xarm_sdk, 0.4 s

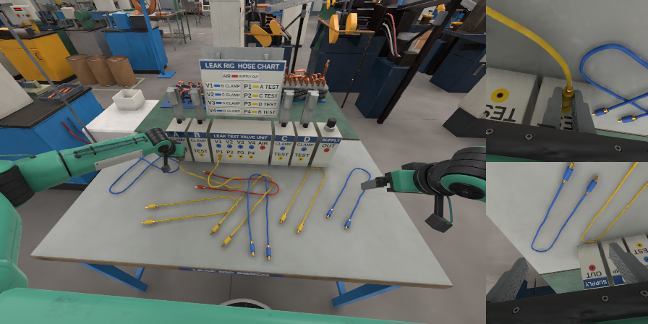R 470 -383 1048, 50 -1 -87, 0 100 0, 110. L 721 344 878, 49 -1 -87, 1 100 -1, 14. Base. Camera 136 5 1461, 70 5 -71, 7 -100 0
right.set_servo_cartesian([469.8, -383.4, 1048.2, -179.7, 30.1, 179.9])
right.set_gripper_position(850)
left.set_servo_cartesian([721.4, 344.0, 877.5, -179.5, 29.3, 179.6])
left.set_gripper_position(106)
base.move(0.0, 0.0, 0.0)

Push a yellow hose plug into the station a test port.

right.set_servo_cartesian([469.6, -383.3, 1048.3, -179.7, 30.1, 179.9])
left.set_servo_cartesian([740.0, 343.8, 878.0, -179.5, 29.4, 179.5])
left.set_gripper_position(0)
base.move(-0.1, 0.0, 0.0)
